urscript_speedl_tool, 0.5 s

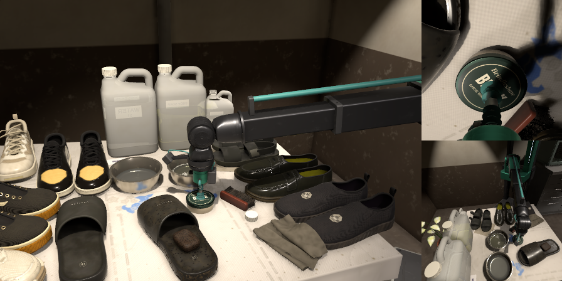R -19 546 809, 0 100 0, 7 0 100, 0. Camera 573, 1 42 91, 100 -2 0

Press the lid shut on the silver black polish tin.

speedl(in_tool([-0.001, 0.000, 0.033, 0.00, 0.00, 0.00]), a=5)
rq_move(255)
